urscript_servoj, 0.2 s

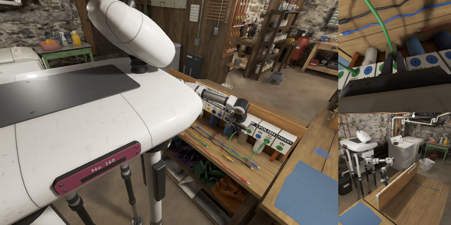R joints -43 97 86 117 104 85 101, 741 -114 999, 38 1 -92, -6 100 -1, 11. Torso joints 672. Base. Camera -38 -396 1625, 52 62 -59, 79 -62 4
servoj([-0.7586, 1.7017, 1.5068, 2.0465, 1.8070, 1.4757, 1.7693])
rq_move(228)
set_torso([0.672])
set_base([0.000, 0.000, 0.0000])

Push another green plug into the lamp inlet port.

servoj([-0.7506, 1.7024, 1.5079, 2.0252, 1.8048, 1.4729, 1.7816])
rq_move(255)
set_base([0.000, 0.000, 0.0001])
